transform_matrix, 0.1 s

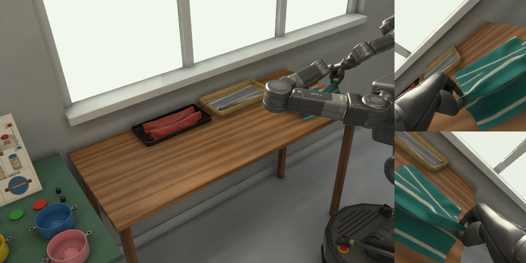R 479 -123 75, 1 1 -100, 100 1 1, 0, tips 15 41 123, 16 55 124, 7 45 63, -10 43 56, -22 42 51. L 478 133 75, 1 0 -100, -100 0 -1, 0, tips 16 -40 123, 16 -55 124, 7 -45 63, -10 -43 56, -22 -42 51. Base. Camera -550 1330 937, 71 -44 -55, -56 -83 -6
right matrix: -0.008 1.000 0.009 0.479 1.000 0.008 0.005 -0.123 0.005 0.009 -1.000 0.075; gripper: 0.000; thumb: 0.015 0.041 0.123; index: 0.016 0.055 0.124; middle: 0.007 0.045 0.063; ring: -0.010 0.043 0.056; little: -0.022 0.042 0.051
left matrix: -0.001 -1.000 0.008 0.478 -1.000 0.001 0.000 0.133 0.000 -0.008 -1.000 0.075; gripper: 0.000; thumb: 0.016 -0.040 0.123; index: 0.016 -0.055 0.124; middle: 0.007 -0.045 0.063; ring: -0.010 -0.043 0.056; little: -0.022 -0.042 0.051
base: 0.000 0.000 0.000

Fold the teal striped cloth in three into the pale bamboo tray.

right matrix: -0.008 0.999 0.036 0.487 1.000 0.008 0.003 -0.123 0.003 0.036 -0.999 0.103; thumb: 0.017 0.050 0.120; index: 0.018 0.045 0.121; middle: 0.006 0.045 0.063; ring: -0.011 0.043 0.056; little: -0.022 0.041 0.051
left matrix: -0.001 -0.999 0.034 0.487 -1.000 0.001 -0.002 0.133 0.002 -0.034 -0.999 0.103; thumb: 0.016 -0.049 0.120; index: 0.017 -0.047 0.121; ring: -0.010 -0.043 0.055; little: -0.021 -0.041 0.051
